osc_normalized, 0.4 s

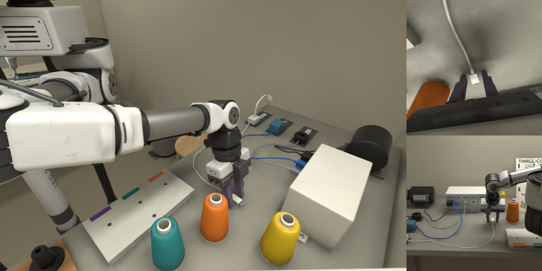R 582 -241 16, 16 -25 -96, 83 56 -1, 34. Base. Camera 435 -561 436, 16 81 -56, 98 -18 1

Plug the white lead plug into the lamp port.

[0.001, -0.003, -0.002, 0.000, 0.000, 0.000, 0.95, 0.000, 0.000, 0.000]
